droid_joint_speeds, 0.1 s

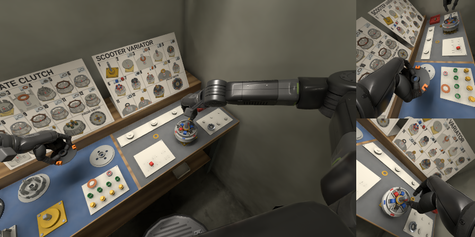R joints 82 52 -101 108 49 -48 47, 490 -184 144, 3 -6 -100, 90 43 0, 7, tips 15 31 125, 15 62 125, 6 43 74, -10 40 66, -21 39 59. L joints 56 75 -71 104 98 -44 -11, 423 300 157, -13 -18 -97, -82 57 0, 11, tips 16 -29 107, 17 -65 108, 6 -46 62, -10 -43 56, -22 -42 51. Torso joints 378. Base. Head -15 50. Camera 67 -19 666, 62 -17 -77, -26 -97 0

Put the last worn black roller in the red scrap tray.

[-0.20, -0.26, 0.23, 0.17, -0.42, -1.18, 1.47, 0.92, 0.000, 0.000, 0.000, 0.000, 0.000, 0.000, 0.000, 0.000, 0.000, 0.000, 0.000, 0.000, 0.000, 0.000, 0.000, 0.00, 0.00, 0.00, 0.00, 0.00, 0.00, 0.00, 1.00, 0.000, 0.000, 0.000, 0.000, 0.000, 0.000, 0.000, 0.000, 0.000, 0.000, 0.000, 0.000, 0.000, 0.000, 0.000, 0.000, 0.000, 0.000, 0.00, 0.00, 0.00]
